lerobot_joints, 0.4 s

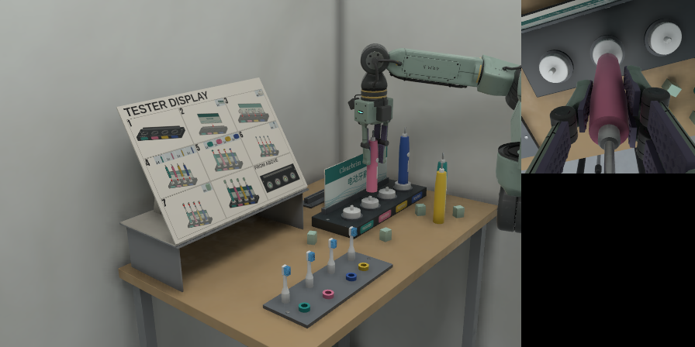R joints 75 115 -74 102 -62 99 48, 657 -139 1020, 0 0 -100, -27 -96 0, 26. Torso joints 614. Base. Camera -83 1053 1442, 66 -69 -31, -73 -68 -4
{"j1.pos": 75.1, "j2.pos": 115.3, "j3.pos": -74.4, "j4.pos": 101.8, "j5.pos": -61.8, "j6.pos": 98.7, "j7.pos": 47.9, "grip.pos": 22, "t1.pos": 613.7, "forward.pos": 0.0, "left.pos": 0.0, "turn_left.pos": 0.0}

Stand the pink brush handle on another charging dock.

{"j1.pos": 74.7, "j2.pos": 115.4, "j3.pos": -75.8, "j4.pos": 101.5, "j5.pos": -62.1, "j6.pos": 97.6, "j7.pos": 51.4, "grip.pos": 0, "t1.pos": 613.7, "forward.pos": 0.0, "left.pos": 0.0, "turn_left.pos": 0.0}
